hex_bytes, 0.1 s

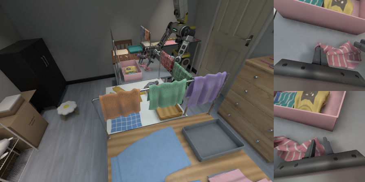R -1 754 1570, -42 80 -43, -68 3 73, 26. L 100 729 1419, -52 85 -11, -21 0 98, 1. Base. Camera 1583, -4 64 77, 100 6 0

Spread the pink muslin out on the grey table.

7E280486081B8227F5C2F800800800800800800FFF800800800
